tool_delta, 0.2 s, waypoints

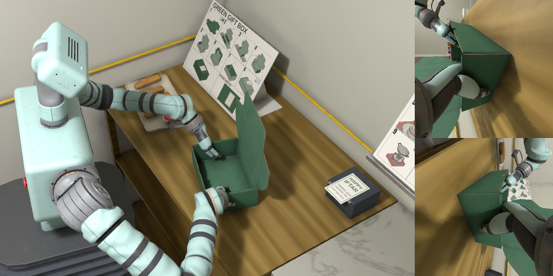R 55 1335 1113, 57 81 15, -22 -3 98, 3, tips 9 42 103, 18 57 104, 3 59 104. L 8 1345 1354, 54 81 24, -32 -7 95, 3, tips 9 -37 103, 18 -53 103, 4 -54 103. Base. Camera 1372, -1 69 73, 100 2 0

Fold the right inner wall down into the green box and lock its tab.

R505504508499500499497t509533478i499486496m500494498 L503499506500500501497t508466478i499516494m500509496 B500500500
